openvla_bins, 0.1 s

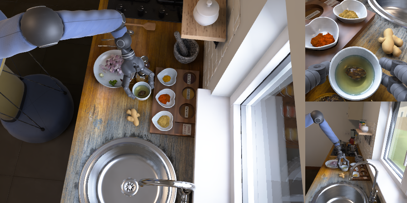R -56 -58 1371, 29 82 49, -89 42 -18, 84, tips 0 -56 176, 15 51 178, -15 50 178. Base. Camera 2214, 2 -35 -94

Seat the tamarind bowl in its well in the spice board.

128 127 125 128 128 128 114 128 128 128 128 128 128 128 128 128 128 128 128
